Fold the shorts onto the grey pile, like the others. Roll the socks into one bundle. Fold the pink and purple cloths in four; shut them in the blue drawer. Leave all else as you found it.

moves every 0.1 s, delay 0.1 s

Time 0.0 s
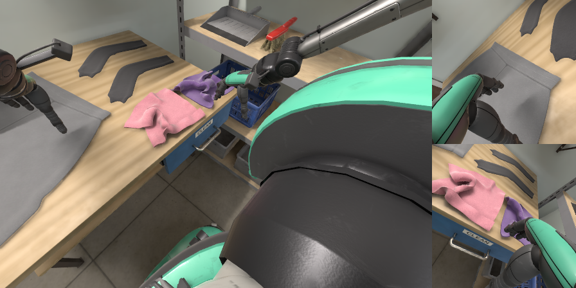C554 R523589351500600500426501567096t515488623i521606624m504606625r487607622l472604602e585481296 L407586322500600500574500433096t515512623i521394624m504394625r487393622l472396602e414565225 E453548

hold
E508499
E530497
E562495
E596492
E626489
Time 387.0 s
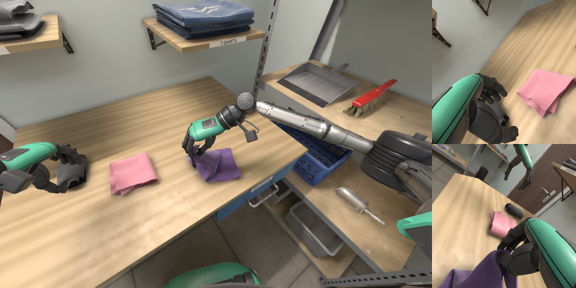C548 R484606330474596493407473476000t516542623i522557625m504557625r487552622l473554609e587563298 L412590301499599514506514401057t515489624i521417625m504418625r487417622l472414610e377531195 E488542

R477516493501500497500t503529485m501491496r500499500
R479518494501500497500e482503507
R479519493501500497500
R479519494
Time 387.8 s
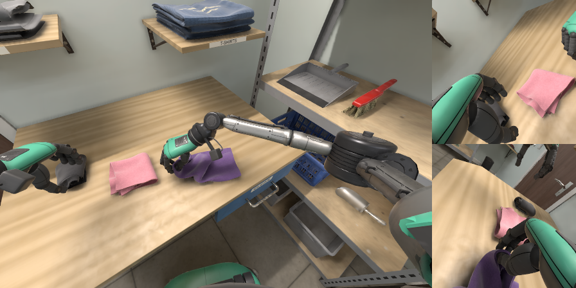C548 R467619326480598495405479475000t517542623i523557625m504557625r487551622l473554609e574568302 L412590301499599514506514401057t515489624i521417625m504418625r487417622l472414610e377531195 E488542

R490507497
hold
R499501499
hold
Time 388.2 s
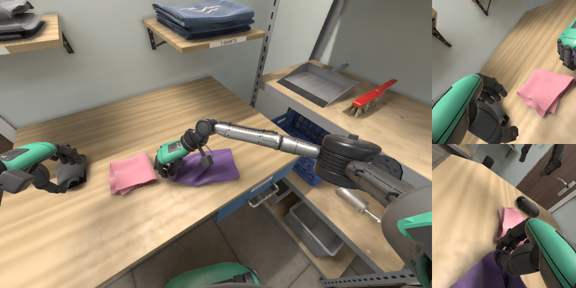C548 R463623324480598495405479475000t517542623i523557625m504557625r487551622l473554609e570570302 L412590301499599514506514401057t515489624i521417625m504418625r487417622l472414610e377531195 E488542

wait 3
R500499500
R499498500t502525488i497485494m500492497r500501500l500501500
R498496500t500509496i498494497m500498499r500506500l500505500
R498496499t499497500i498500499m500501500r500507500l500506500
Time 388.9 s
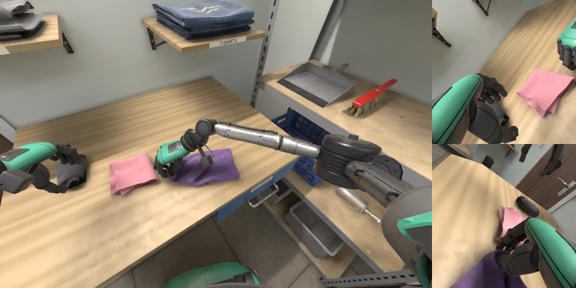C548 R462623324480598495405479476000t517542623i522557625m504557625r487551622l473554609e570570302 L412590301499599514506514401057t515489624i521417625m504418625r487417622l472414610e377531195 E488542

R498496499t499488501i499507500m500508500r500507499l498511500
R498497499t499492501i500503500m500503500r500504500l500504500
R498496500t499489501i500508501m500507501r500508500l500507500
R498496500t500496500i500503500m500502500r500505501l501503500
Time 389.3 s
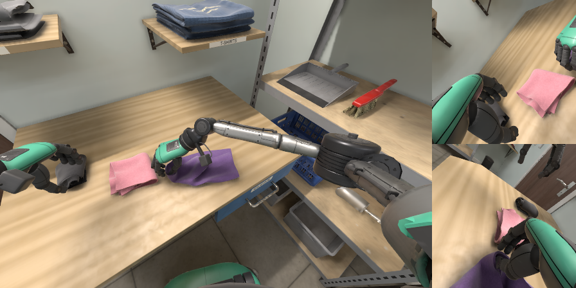C548 R461621324480598495405479476014t515532624i521561625m504562625r487560621l472563609e569569302 L412590301499599514506514401057t515489624i521417625m504418625r487417622l472414610e377531195 E488542

R498496499t500492500i500507500m500507500r500509500l500508500
R499496499500500499500t500498500i500501500m500502500r500503500l500502500
R499491499500500498500t500494500i500506500m500506500r500507500l500507500
R499487500501500497500t500494500i500507500m500507500r500507500l500507500
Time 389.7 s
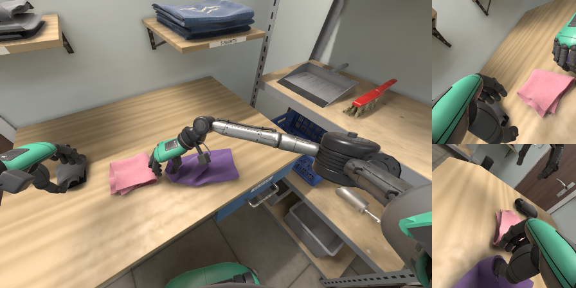C548 R461620324480598495405479476026t515526624i521567625m504567625r487568621l472570609e569568303 L412590301499599514506514401057t515489624i521417625m504418625r487417622l472414610e377531195 E488542

R499490500501500497500t500494500
hold
hold
hold
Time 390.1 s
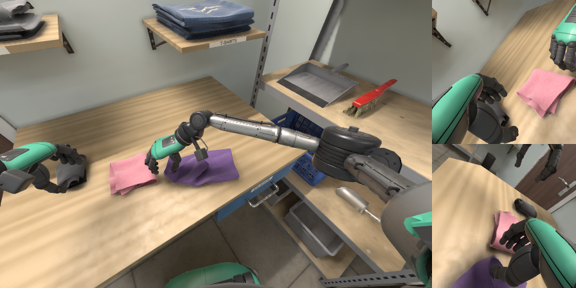C548 R461617324483599496405483475038t515520624i521574625m504574625r487575621l472576609e568566304 L412590301499599514506514401057t515489624i521417625m504418625r487417622l472414610e377531195 E488542

hold
hold
R501492500500501500500e503493503 L501499500i500501500r500501500l500501500
R503483500500503499500 L503499501t500498500i500503500m500502500r500502500l500502500
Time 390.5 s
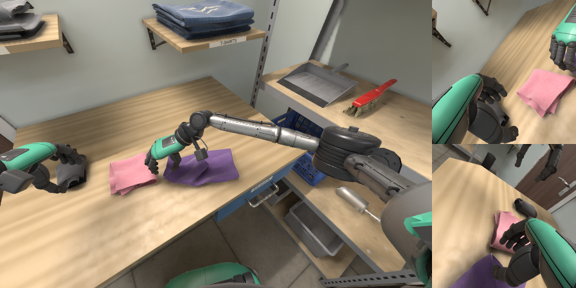C548 R461617324484599496405483476039t515520624i521574625m504574625r487575621l472576609e568566304 L412590301499599514506514401057t515489624i521417625m504418625r487417622l472414610e377531195 E488542

R508472502500507498500 L506499503t501495500l500503500
R512470504500511497500 L509500505t500498500m500502500r500502500l500501500
R517476507500514497500 L512501507499500500500t500496500i500502500l500501500
R520486509500517498500 L514502508t500492500i499505500m500503500r500502500l500502500
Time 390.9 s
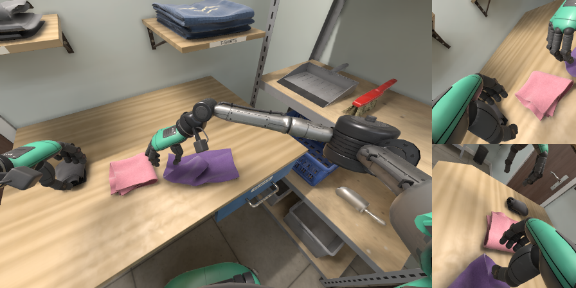C548 R464606325486599498402486486039t515520624i521574625m504574625r487575621l472576609e573560305 L415590303499599514506514401051t515486624i521420625m504419626r487419622l472417610e376532197 E488542

R524493511500519499500 L516503510499500500500t500499500i500501500m500501500
R526494512500519499500i500499500m500499500r500499500 L517504511t500495500i500503500m500503500r500502500l500502500
R528495512500519498500 L518505512499500500500t500503500i500499500m500501500
R529496513500519498500 L519505512t500501500i500501500r500502500
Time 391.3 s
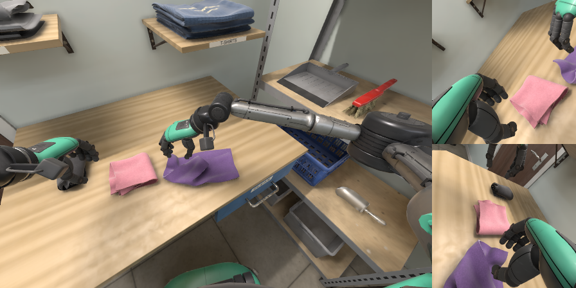C548 R474603330488599501401488512039t515520624i521574625m504574625r487574621l472576609e583556303 L421591307499599513506513401043t515481624i521423625m504422626r487421622l472420610e375535205 E488542

R529497514499519498500e522491491 L519506513499500500500m500501500l500501500
R529498514499519498500l500499500e520492491 L519506513r500502500
R527499514500519499500t500501500e518494490 L518506513499500500500t500495500i500502500m500502500l500502500e502506528
R526500512500519499500 L517506512499500500500t501500500i500501500m500501500r500502500
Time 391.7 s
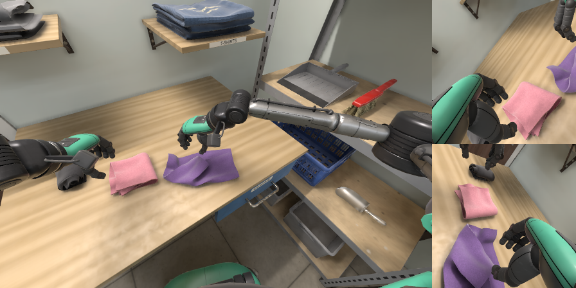C548 R486602335491600503408490538038t515520624i521573625m504573625r487574621l473576609e592553300 L429594312499599511506511401044t515483624i521424625m504423625r487423622l472420610e374540217 E488542

R525500512499519499500 L517505512t500496500i500503500m500502500
R524502512499519499500r500499500 L517507510499500500500t499500500i500501500m500501500l500501500
R523503512499519499500t500504500i500498500m500499500 L517506511t499500500m500501500
R523504511499519499500t500499500i500500501m500501500 L517505511499500500500t500500499i500501500r500501500l500501500
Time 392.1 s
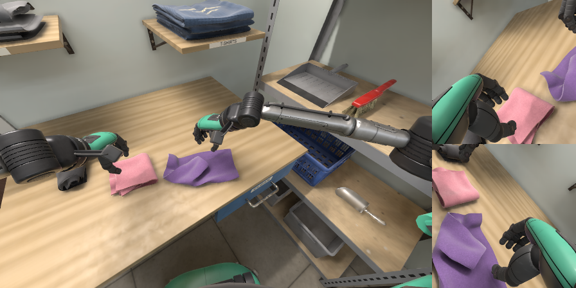C548 R497603341493600505424492564036t515521624i521573625m504573625r487573621l473576609e599553295 L436597318499600510506510401040t515480624i521426625m504425625r487424622l472422610e376543230 E488542

R523505511500519499500t500500501i500499500m500499500 L517506511t501500500i500501500m500501500l500502500
R523507511500519499500t500499500l500499500 L517506511i500501500r500502500
R522508511499518499500 L517506511499500500500t500496500i500502500m500501500
R521508511499518499500 L517506511t500499500i500501500m500502500r500502500
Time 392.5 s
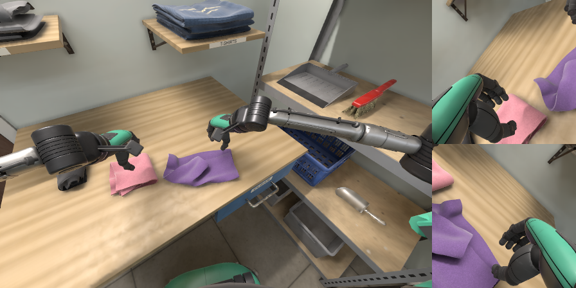C548 R505605345495600505440493580036t515521625i521572625m504572625r487573621l473575609e601554293 L442599322499600509506509401039t515480624i521427625m504426625r487426622l472424610e378546236 E488542

R521509511499518499500 L516506510t500497500i500502500l500501500
R519509510500517499500 L515506509t500501500i500499500
R515507507500513499500 L511505507500500500500i500499500
R509505504500509499500e500499501 L508503505i500499500e505500510
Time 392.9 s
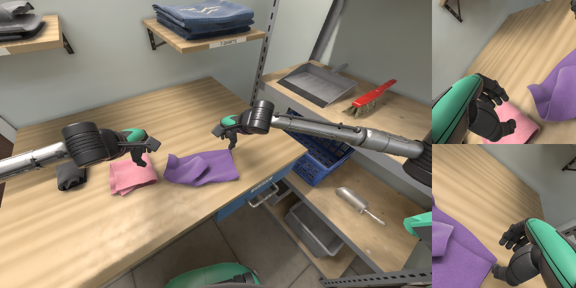C548 R513609350498600505461494592035t515521624i521572625m504572625r487573621l473575609e603555291 L449602326499600508506508400035t515478624i521428625m504428625r487427622l472425610e382549244 E488542

R504502502
R501501501
R500500500500500500500
hold
L500500500
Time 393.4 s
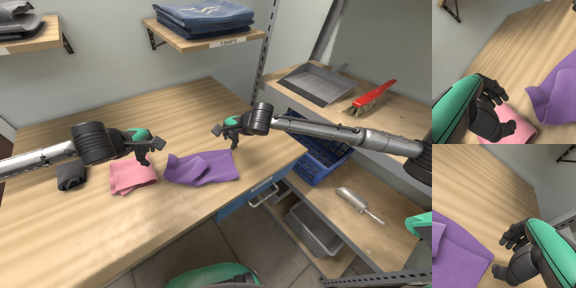C548 R515610351498600505467494594035t515521624i521572625m504572625r487573621l473575609e603555291 L450602327499600508506508400036t515479624i521427625m504428625r487427622l472425610e383549247 E488542

R499501500499500500500t500501500r500499500 L502501502m500499500r500499500
R497503501499501500500 L505502506499502500500
R495506503497501499500t500502500i500499500l500499500 L511503513499504500500t500503500i500497500m500497500r500497500l501498500
R492510504495502498500t500506499i500496500m500498500 L517506521500505500500
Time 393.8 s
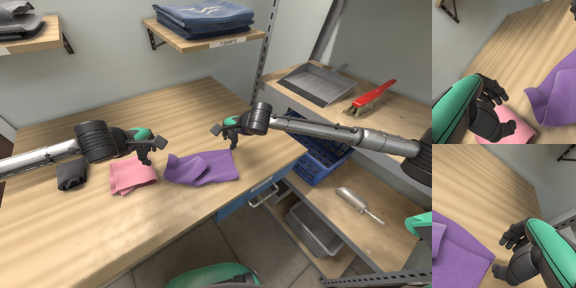C548 R514611351498600504467496594035t515522624i521572625m504572625r487572621l473575609e602555292 L451603328500600507505507400037t515479624i521427625m504427625r487427622l472425610e384549248 E488542

R490512505494503498500t500502500i500499500m500499500r500499500l500499500 L520509524501506500500t500505500i500496500m500496500r500496500l500495500
R490514505494503498500t500505499i500497499m500498499l500499500 L518512522500507500500t500503500
R491514505495502498500t500498500i500501500m500500501 L514514517500507500500t500503500i500497500r500497500
R492514503497501499500 L509516510501505500500m500499500
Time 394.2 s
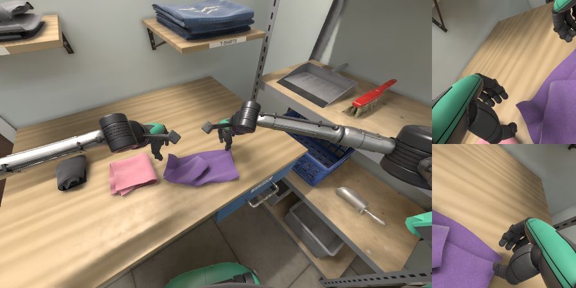C548 R511616352501600496471505595028t515526624i521568625m504570625r487571621l473574609e596557295 L458607337500600506496506400046t515483624i521423625m504423625r487422622l472420610e389552256 E488542

R492514501498501500500t500497501m500500501 L505519505i500499500
R493514500i500501500 L503521502
R495514501 L502521502e504506503
R497513501 L502518501
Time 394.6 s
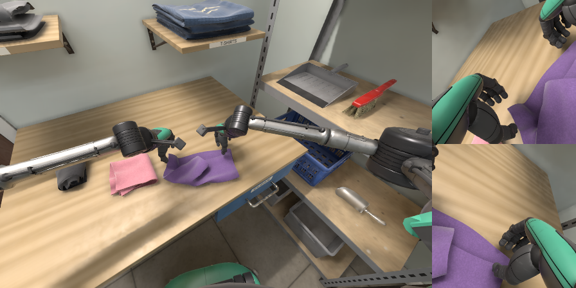C548 R508622353502600493472507596032t515523624i521570625m504571626r487571621l473573609e592560297 L460615340500600507493507401048t515485624i521422625m504422625r487421622l472420610e392556258 E488542

R499511500 L501514501500500500500
R500508500 L501512500
R500507500 L500509500
R500506500 L500507500
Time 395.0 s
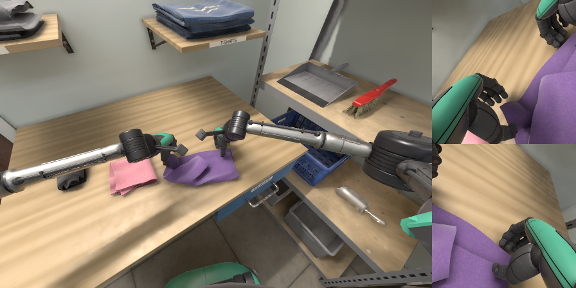C548 R507626353502600493472507596032t515523625i521570625m504571626r487571621l473573609e590562297 L461621340500600507492507401048t515485624i521422625m504422625r487421622l472420610e394557259 E488542

R500505499 L501505500
R500505499 L501503500
hold
hold
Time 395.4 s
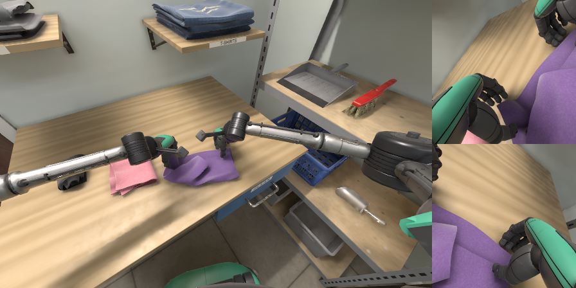C548 R507626354502600493472507596032t514523624i521570625m504570626r487571621l473573609e590563297 L461622340500600507492507401048t515485624i521422625m504422625r487421622l472420610e394558259 E488542

Rt501502500m500498499r500496500l500496500 L500501501t500498500i500501500m500501500r500503500l500502500
R501504498t501508499i500497500m500497499r500494500l500493500 Lt501492499i500504499m500503499r500505500l500505500
Rt502516496i500493498m500495498 L500502501t500495500i500505500m500505500l500503500
R501504498t503525492i500488497m500493498r500497500 L500502500t500494500m500502500r500505500l500505500
R501504498t504529489i499486496m500492498r500498500l500498500 L501502500t501484497i500509499m500505499r500504500l500504500
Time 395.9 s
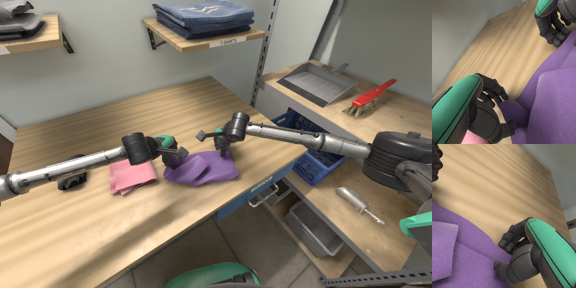C548 R507627353502600493472507596021t515530623i521566624m504567624r487566621l473567609e590563297 L461623340500600507492507401038t515479624i521426625m504426625r487426622l472423610e394559259 E488542

Rt503524491i499488497r500498500 L501502501t502471491i499516496m500509497r500505500l500505500
R501502497i500489497m500494499r500496500l500497500 Lt503470489i499517495m500511497r500505500l500505500
Rt501507498i500491498m500495499r500495500l500496500 L500501500t502480492i500513496m501509498r500505500l500506500
R501500497t500504499m500496499r500495500l500495500 Lt501488496i500510498m501506500r500505500l500506500
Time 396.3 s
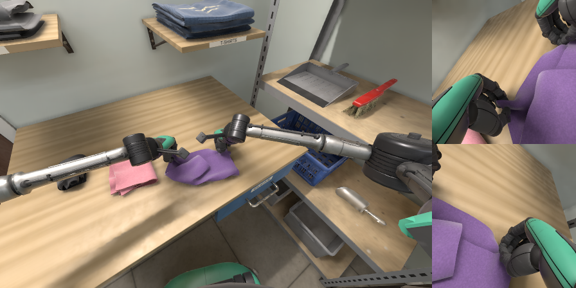C548 R507627352502600493472507596000t517552616i521558623m504558623r487561621l473564609e591563297 L461624340500600507492507401003t517455618i521438623m504437622r487433622l472431610e395559259 E488542

R501501498t500503500m500497500r500496500l500496500 Li500511498m500505500r500505500l501505500
R501501498t501502500m500497500r500496500l500496500 Lt501487495i499513497m500505500r500505500l501504500
R501501498500500499500t501503500 Lt501485493i499514496m500506499r500505500l500504500
R501501497r500498500l500498500 Lt501484493i499515496r500504500l500504500
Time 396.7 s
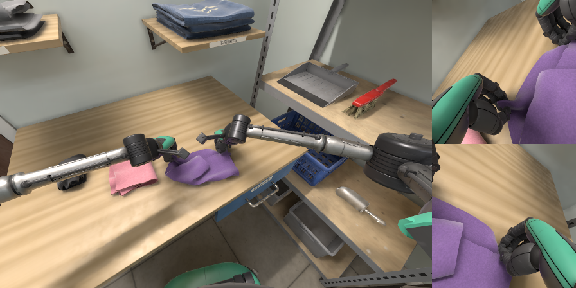C548 R507627352501600493472507596000t516551617i521558624m504555623r487557622l473559609e591563296 L461624340500600507492507401001t517455620i521439624m504441623r487438622l473436610e395559259 E488542

Rt501507498i500489497m500497500l500498500 Lt501483492i500516495m500505499r500504500l500504500
R501502497t502508496i499488496r500498500 Lt502482491i500517494m500505498r500503500
Rt502510495i499486495m501496499l500498500 Lt502481491m500506499r500503500l500503500
R501502497t503513493i499484494m501495498r500498500l500498500e502497500 Lt501480490m500505498
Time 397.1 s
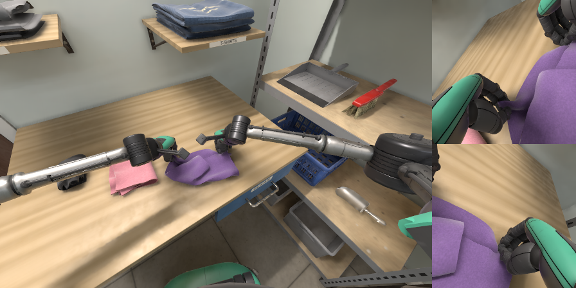C548 R508627351502600494472507596000t516552618i521558624m504554623r487555622l473557609e591563296 L461624340500600507492507401000t518455620i521439625m504443623r487443622l473441610e395559259 E488542

R502502497 Li499518493m500505498r500502500
Rt503514493m500495498r500499500 Lt501480490i499519493m500505498r500502500l500502500
Ri498484493r500498500l500499500
Ri498483493m500495498 Lm501505498
Rt503514492l500499500 Lt501479489i499520493m501505498r500501500
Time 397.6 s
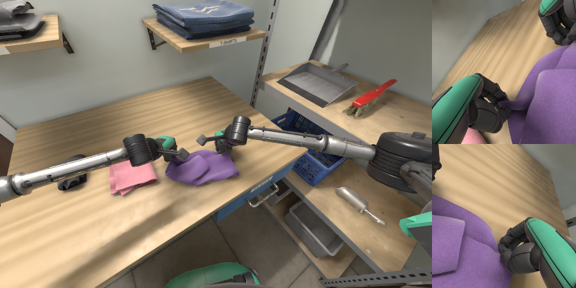C548 R508627350502600494472507596000t516553618i521557625m504552623r487552622l473554609e592562296 L461624340500600507492507401000t518455621i521439625m504445623r487446622l472444610e395559259 E488542

Ll500501500
Rl500499500 Lm500506498
Rt503515492 Lt502478489i500520492r500501500
Ll500501500
Lt502477488i499521492m501506497r500501500
Rm501495498r500499500 Lr500501500l500501500
R500500499500500500500i498482493 L500497500t501477488
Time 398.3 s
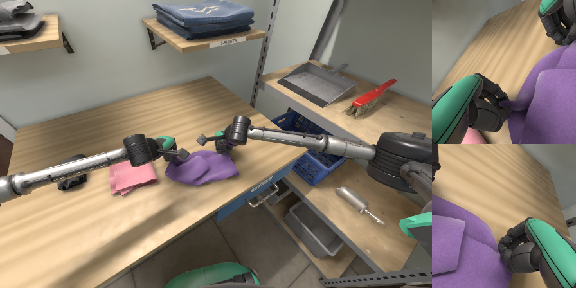C548 R508627350502600494472507596000t516553618i522557625m504551623r487552622l473553609e592562296 L461624340500600507492507401000t518455621i520439626m504447623r487448622l472446610e395559259 E488542

R500496499l500499500 L500494500
R500490498501500500500 L501488499
R500484498502499501500t503516491 L501484498m500505498r500501500l500501500
R500480498503499501500m500494497r500499500 L502481497
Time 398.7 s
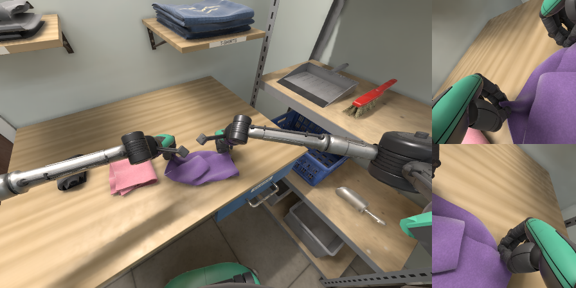C548 R508625350502600495472506596000t516553618i520558626m505551623r487551622l473552609e592562296 L462621340500600507493507401000t517454621i519439626m504448623r487448622l472446610e394558259 E488542

R500480498503499501500 L501480497
R500481498i499481492 L502480498
R500482499502499501500t499488506i501497500m500501502r500498500l500497500 L501482498i501522492
R500485499t499491506i501494500m500499502r500497500 L501486498
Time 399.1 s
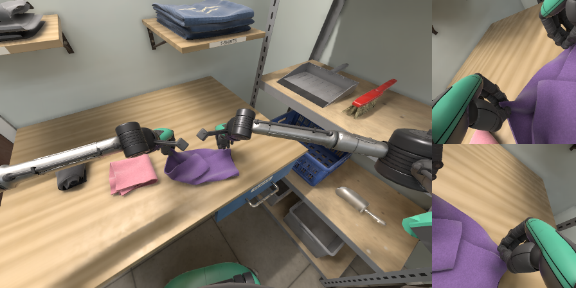C548 R508617349500600498471502596000t515553619i519558626m504551623r487550622l473552609e595560296 L462613339500600507492507401000t517454621i519439626m504448623r487449622l472447610e393556259 E488542

R500490499502500500500i502493499m500498501 L500491499t502476487i500522491
Rt499497503i500490498m500496500 L500495500i498522491m501504498
Rt499498502i500490498 Lr500501500l500501500
R500500500i499493498m500501500r500504500l499502500
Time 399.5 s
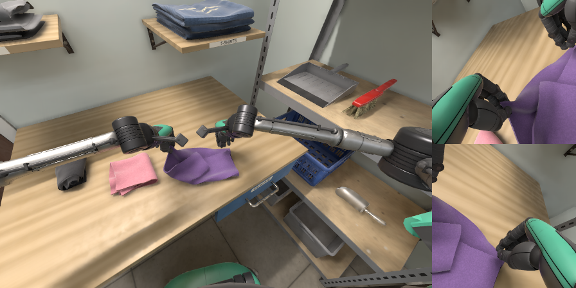C548 R508613349500600501470500595000t516548624i522557627m504549626r487547622l473549609e596558296 L462610339500600507493507401000t518455621i520439626m504450622r487449622l472447610e392554259 E488542

Rt499495500i499494498l500503500
Rt499495500
Ri499495499l500502500
Rt499499499i499494498
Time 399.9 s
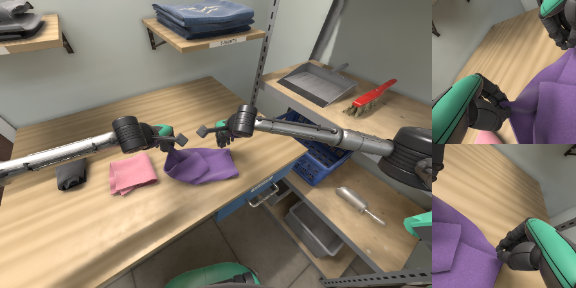C548 R508613349500600500470500595000t516547623i522556627m504549625r487551622l473552609e596558295 L462610339500600507492507401000t517455621i519439626m505450622r487450622l472448610e392554259 E488542

hold
Rt499499500
Rt499498501i500496499r500501500l500501500 L500498500
Rt499496501i500497499m499502500 L501495500500499500500
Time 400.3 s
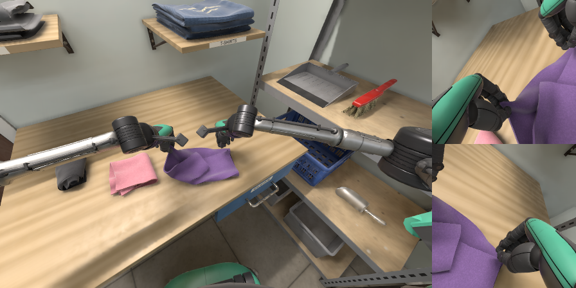C548 R508613349500600500470500595000t515546623i521555627m504549625r487551622l473553609e596558295 L462610339500600507492507401000t517455621i519439626m505450622r487450622l472448610e392554259 E488542

R501500501t499489501i500504499m499507500r500507500l500505500 L501489501500497500500
R502500503t499491501i500502499m500503500r500503500l500502500 L502485502500496500500
R503499503t500492501i500505500m500507501r500505500l500506500 L502481504500496500500
R503499503t500497500i500502500m500503500r500502500l500503500 L503480504500496500500
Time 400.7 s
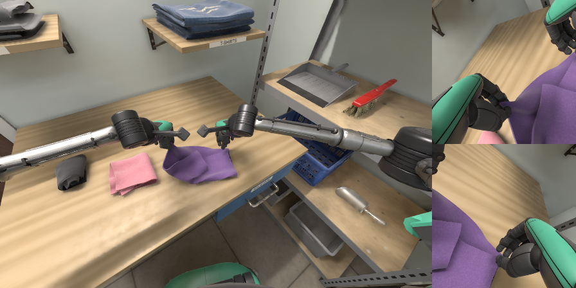C548 R508613350500600500470500595004t514537624i522557626m504554625r487556622l473557609e596558295 L463604340500600507497507400000t517455621i519439626m505450622r487450622l472448610e393553261 E488542

R502499503t500494500i500506500m500508500r500507500l500506500 L503479504500495500500
R502500503t500497500i500503500m500504500r500503500l500503500 L502480504500495500500
R502500503t500495500i500505500m500506500r500506500l500506500 L501480505500496500500
R502500503t501498501i499502500m500502500r500502500l500503500 L500480505500496500500
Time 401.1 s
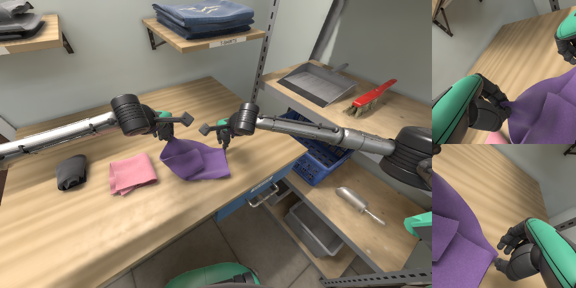C548 R509613351500600500470500595015t514532624i522562626m504562626r487561622l473563609e596558295 L464596341500600507503507400000t517455621i519439626m505450622r487450622l472448610e395551263 E488542

R501499503t501494501i499505500m500506500r500506500l500507500 L501479505500496500500
R501499503t500497500i500503500m500503500r500503500l499503500 L500481505500496500500e504489507
Rt500495500i500505500m500505500r500506500l500506500 L500485504500497500500
R500500501t500492500i500508500m500508500r500509500l500508500 L499489503500498500500
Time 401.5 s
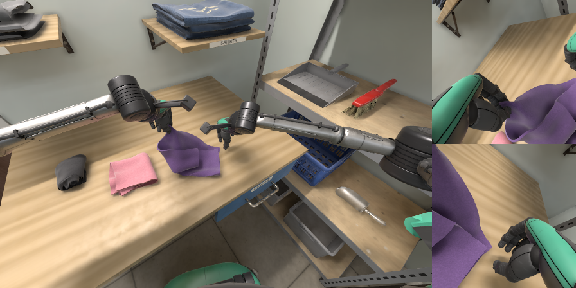C548 R510613352500600500470500595023t515528625i521566626m504566625r487566622l473568609e596558295 L464589343500600507508507401000t517455621i519439626m505450622r487450622l472448610e396548265 E488542

R500500500 L500494501
hold
hold
hold
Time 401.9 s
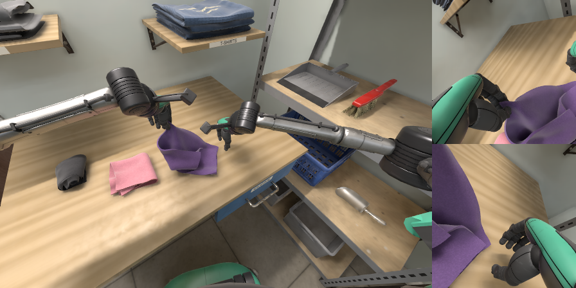C548 R510613353500600500470500595038t515520625i521574626m504574625r487575622l473576609e596558295 L464587344499600507509507401000t517455621i519439626m505450622r487450622l472448610e396546266 E488542

hold
hold
hold
hold
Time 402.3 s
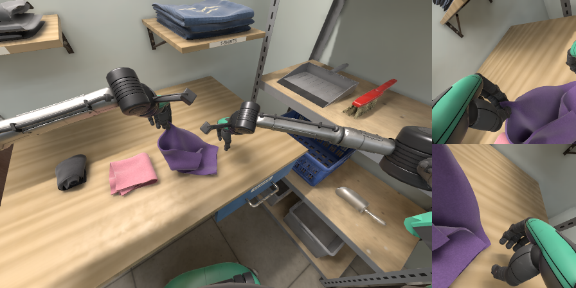C548 R510613353500600500470500595039t515520625i521574626m504574625r487575622l473576609e596558295 L464587344499600507509507401000t517455621i519439626m505450622r487450622l472448610e396547266 E488542

hold
R496500501499497500500
R491500503498494499500
R484500506497490499500
R479501507496487498500
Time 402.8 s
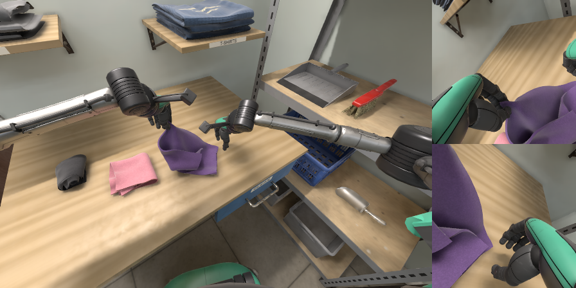C548 R507614353501600498465502594039t515520625i521574626m504574625r487575622l473576609e595558296 L464587344499600507509507401000t517455621i519439626m505450622r487450622l472448610e396547266 E488542

R479503505495486498500
R482506502495487498500
R486511499496490498500
R489516497498493499500
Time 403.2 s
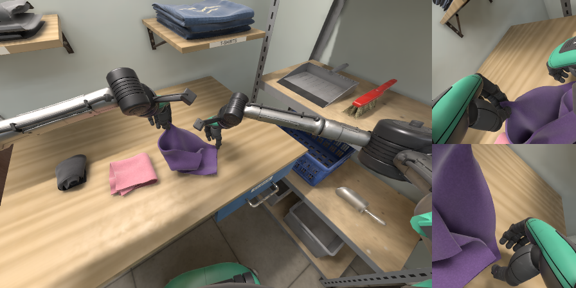C548 R499616355505600492447510584039t515520625i521574626m504574625r487575622l473576609e586559301 L464587344499600507509507401000t517455621i519439626m505450622r487450622l472448610e396547266 E488542

R492521495498496499500
R494520496498497499500
R496514497498497499500
R500507496499498499500
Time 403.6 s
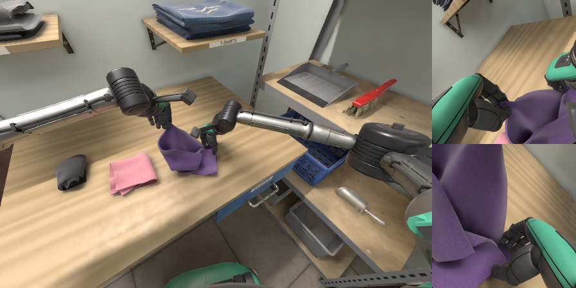C548 R497623353507599489444513582039t515520625i521574626m504574625r487575622l473576609e584561301 L464587344499600507509507401000t517455621i519439626m505450622r487450622l472448610e396547266 E488542

R504502492
R509500486e512496496
R511499482
R513499480
